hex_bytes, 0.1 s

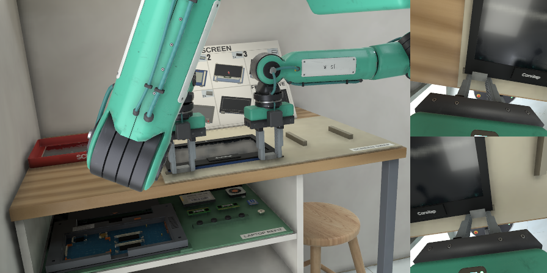R 139 319 978, 0 100 0, 97 0 26, 33. L -74 320 921, -1 100 0, 97 1 25, 33. Base. Camera 342, -2 26 96, 100 7 0

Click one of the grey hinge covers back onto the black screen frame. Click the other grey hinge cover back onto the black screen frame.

8008008008008008008AE8008008008008008008AE800800800
